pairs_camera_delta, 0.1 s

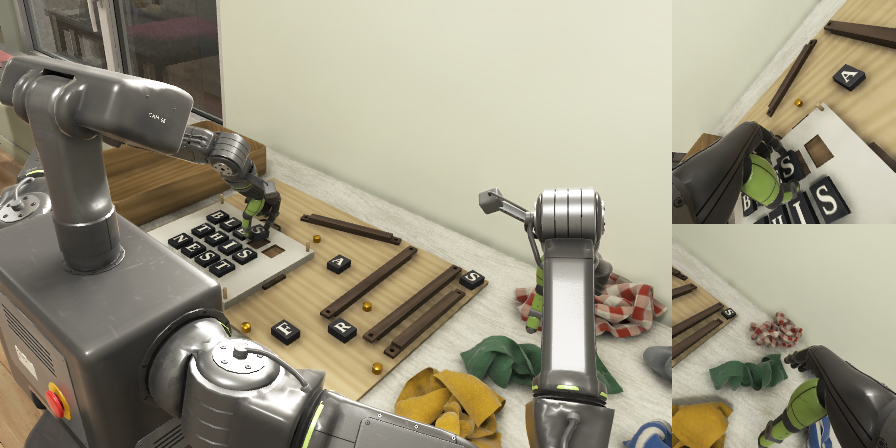R 306 116 808, -5 85 52, 66 -36 66, 96, tips 15 -12 123, 21 106 124, 4 106 125, -13 107 122, -28 104 102. L -170 11 1230, -24 82 51, -64 26 -72, 24, tips 15 -20 124, 15 -73 125, 6 -45 62, -10 -42 56, -22 -42 51. Base. Camera 724, 5 -85 -52

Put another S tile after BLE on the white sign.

R: position x=+0 y=+0 z=+0 | L: position x=-1 y=+5 z=+7 rotation rx=+0.3 ry=+0.2 rz=+0.1 grip=-15 thumb thumb_x=+1 thumb_y=-13 thumb_z=-3 index index_x=+2 index_y=+13 index_z=-3 middle middle_x=+0 middle_y=+1 middle_z=+1 ring ring_x=+0 ring_y=+0 ring_z=+0 little little_x=+0 little_y=+0 little_z=+0 | base forward=+0 left=+0 turn_left=+0.0
